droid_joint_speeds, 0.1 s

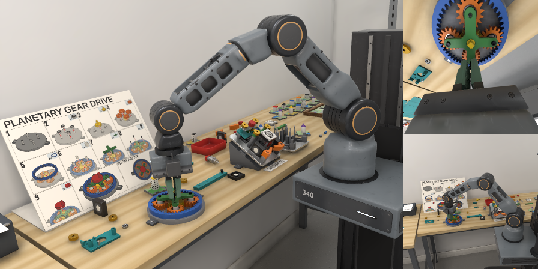R joints 22 36 88 0 56 -86, 533 -192 73, -1 0 -100, -90 44 1, 6. Torso joints 475. Base. Camera 1013 544 482, -59 -75 -29, -77 63 -7

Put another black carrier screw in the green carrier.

[-0.01, 0.02, 0.05, 0.00, -0.07, 0.01, 1.00, 0.000, 0.000, 0.000, 0.00]
